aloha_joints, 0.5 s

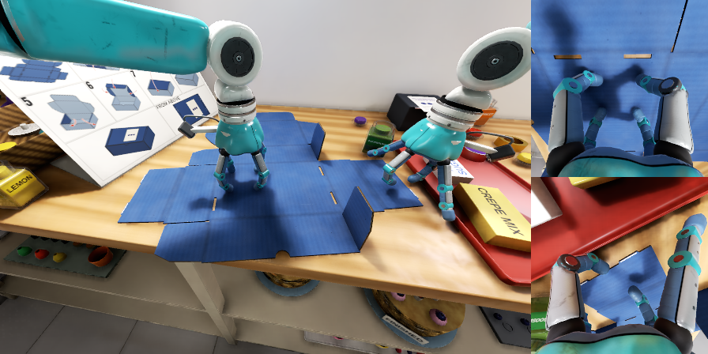R joints 81 56 -111 94 100 -45 -59, 442 -271 10, -4 14 -99, -28 95 14, 40, tips 0 -26 111, 93 0 111, 0 27 111, -94 0 111. L joints 69 20 -78 76 73 -79 -63, 457 44 15, -1 0 -100, 66 75 -1, 62, tips 0 38 123, 38 0 123, 0 -37 123, -38 0 123. Torso joints 532. Base. Head 0 41. Camera 158 0 274, 75 0 -66, 0 -100 0
[1.202, 0.348, -1.358, 1.319, 1.272, -1.371, -1.091, 0.49, 0.000, 0.038, 0.123, 0.038, 0.000, 0.123, 0.000, -0.037, 0.123, -0.038, 0.000, 0.123, 1.411, 0.977, -1.933, 1.649, 1.745, -0.790, -1.033, 0.31, 0.000, -0.026, 0.111, 0.093, 0.000, 0.111, 0.000, 0.027, 0.111, -0.094, 0.000, 0.111, 0.532, 0.000, 0.000, 0.000, 0.000, 0.719]

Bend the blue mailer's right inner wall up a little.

[1.183, 0.335, -1.369, 1.290, 1.264, -1.349, -1.107, 0.49, 0.000, 0.037, 0.123, 0.031, 0.000, 0.124, 0.000, -0.037, 0.123, -0.042, 0.000, 0.124, 1.402, 0.968, -1.933, 1.641, 1.740, -0.785, -1.030, 0.32, 0.000, -0.027, 0.111, 0.097, 0.000, 0.108, 0.000, 0.027, 0.111, -0.097, 0.000, 0.108, 0.531, 0.000, 0.000, 0.000, 0.000, 0.719]
